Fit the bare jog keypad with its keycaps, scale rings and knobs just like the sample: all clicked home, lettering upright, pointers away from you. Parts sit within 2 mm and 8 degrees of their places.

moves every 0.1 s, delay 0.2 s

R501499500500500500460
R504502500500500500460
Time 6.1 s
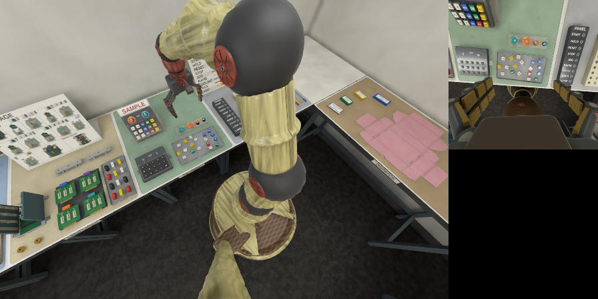C563 R458641374500600500579500561132e513529296

R507506501500499501460
R513516503501497501500
R521527504501496500460
R526538506500495500460
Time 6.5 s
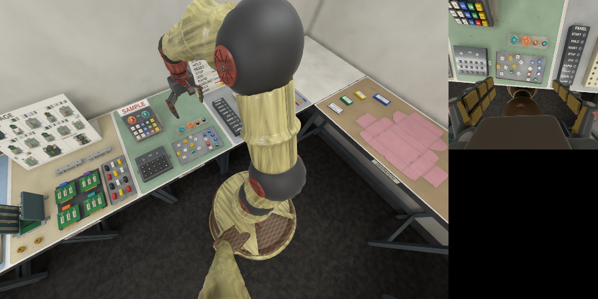C563 R461645375500600500578500563122e513529297

R527546506500494500460
R526550506500493500460
R524552505501493500460
R520550504501493500460
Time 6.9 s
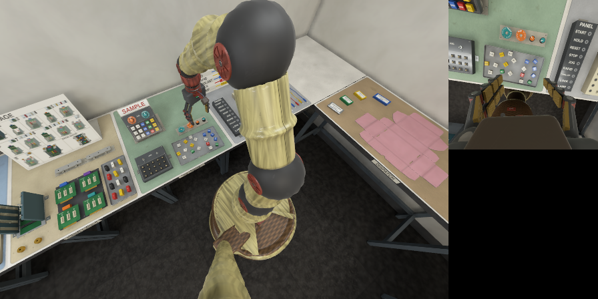C563 R471665378500600499572501570086e512533304

R515545502501494500460
R509535501501496500460
R505522501501497500467
R502510500
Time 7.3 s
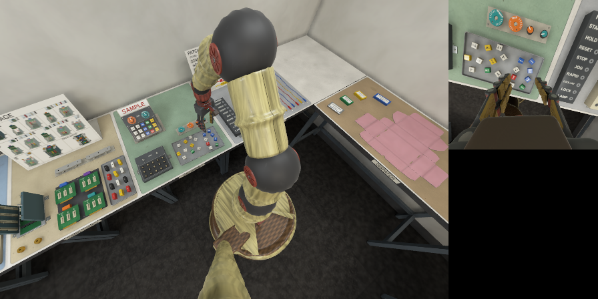C563 R478685379500600500566501575050e509539314

R501502499
hold
hold
hold
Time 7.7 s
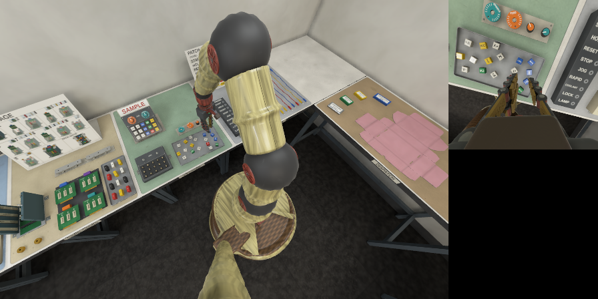C563 R478688379500600500565500576026e509541316

hold
hold
R501497499
hold
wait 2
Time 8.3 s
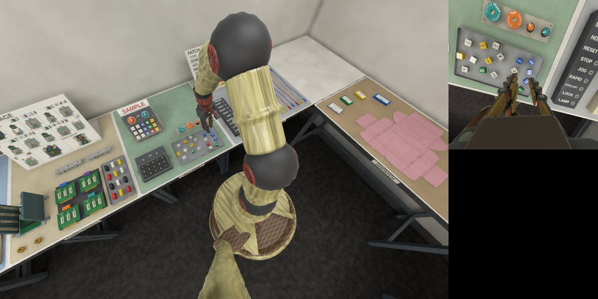C563 R478688379500600500565500576026e509540315

R501499500
R503505502
R505514504
R507531507500499500500
R509542510
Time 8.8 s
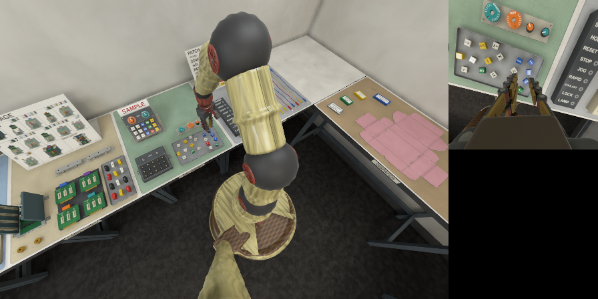C563 R479690380500600500564500576026e508542318

R507536507
R504522503
R502508500
hold
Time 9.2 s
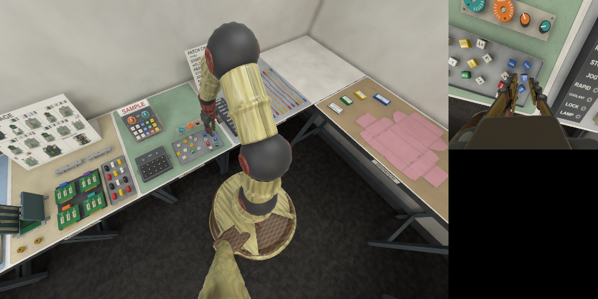C563 R482705383500600499564501577026e506550328

hold
hold
R500504499
R500509499
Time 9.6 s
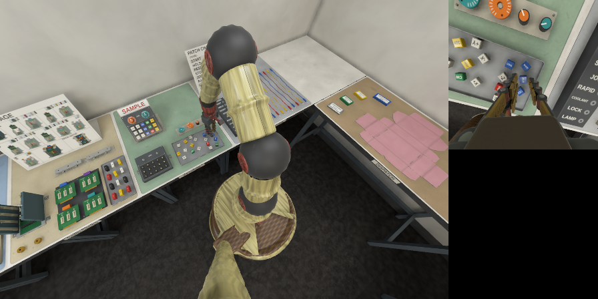C563 R482706383500600500564500577026e506551329

R500511499
R500509500500500500489
R501505499
hold
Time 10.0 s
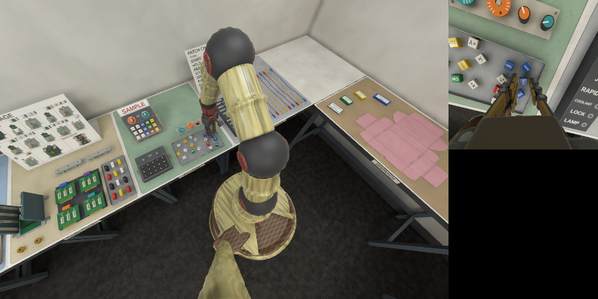C563 R482711383500600500564500577026e504554331

hold
R500498499
hold
hold
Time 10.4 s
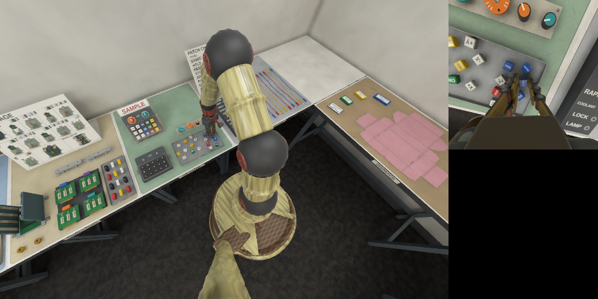C563 R482712383500600500564500577020e504554331

R501498499500500500494
R501497499
R500492499
R499485498500502500500
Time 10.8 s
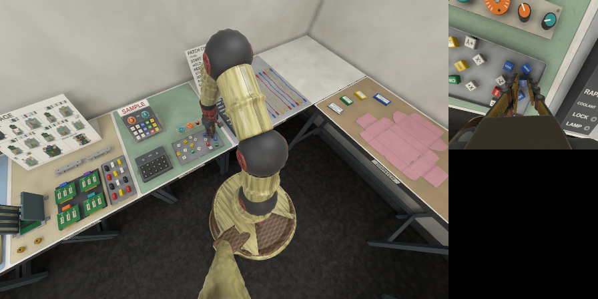C563 R482712383500600500564500577019e504554331

R493474493500510500500
R483467485500520500500
R469471473500527500500
R458482463499531500500
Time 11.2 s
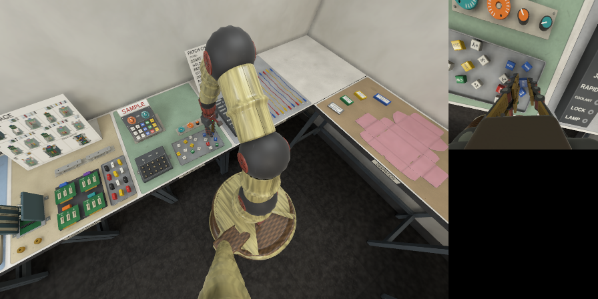C563 R479704381500600500572500570019e505548323

R453492460499533500500
R452497459499533501500
R452499459499533501500
R453499459499533502500
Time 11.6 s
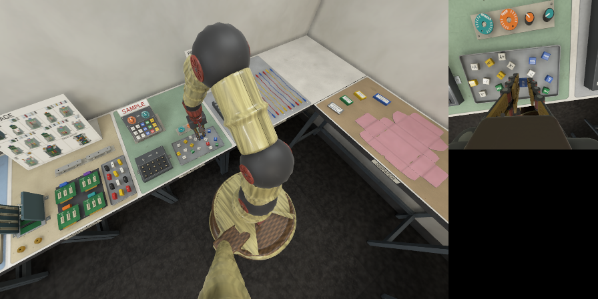C563 R462697367501600501595499530019e497544314

R453499459499533502500
R452499459499533502500
R452499459499533501500
R453499459499533501500
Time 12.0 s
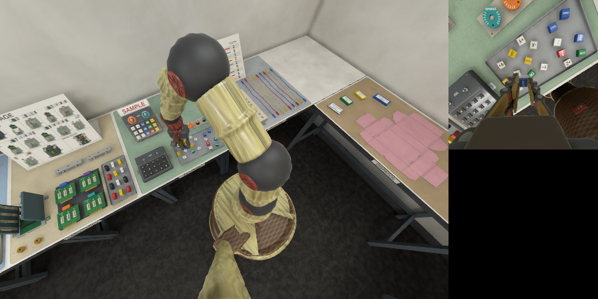C563 R441697349501600501598499481019e487545306

R453499460499533501500
R454499460499532502500
R458500463499529502500
R464501469499525501500
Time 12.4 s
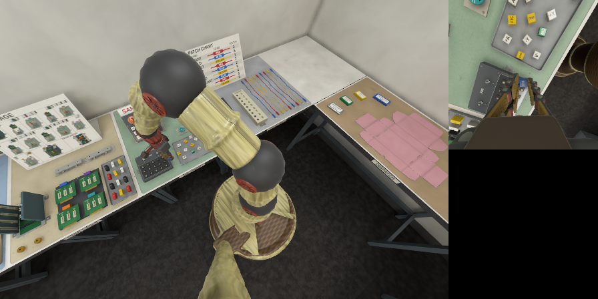C563 R420697332501600500577499436019e477547298

R477504480499517501500
R489506490500509501500
R497504497
R500500500500501501500
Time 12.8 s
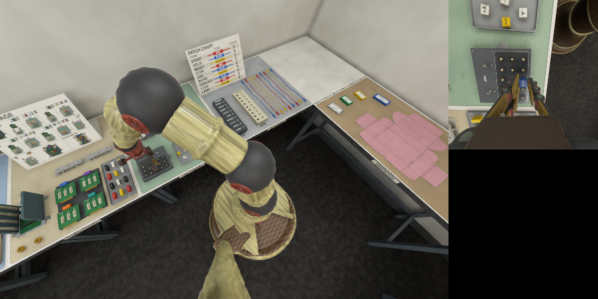C563 R407699321501600500553500415019e471550295

R501499500
hold
R501500500
R501505501
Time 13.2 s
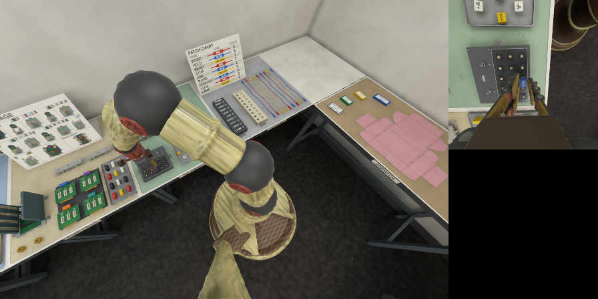C563 R406700320500600500552500414019e470551295

R501510502499501499500
R502511501
R501508500500501500510
R502503500500500501505
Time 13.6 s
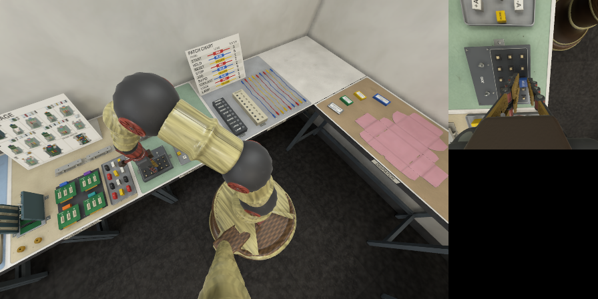C563 R406703321501600499551499414019e468553296

hold
R501502499500500500500
hold
hold
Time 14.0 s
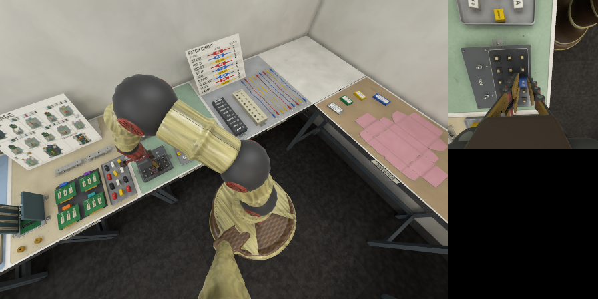C563 R406705321501600499551499414021e467554297

R502496500
R502491500
R500487499
R500489499
